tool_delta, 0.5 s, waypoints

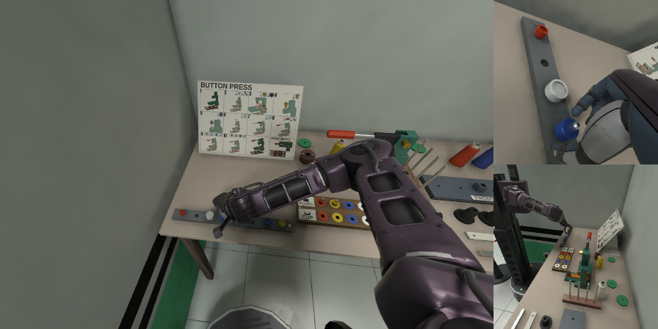R -73 571 295, 0 100 0, -62 0 78, 22, tips 12 15 104, 12 63 106, 5 36 62, -8 34 56, -18 33 50. Base. Camera 601, 0 75 67, 100 0 0

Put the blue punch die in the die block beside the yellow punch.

R500500500500500500490t500506500i500491500m500500500l499500500 B500500500
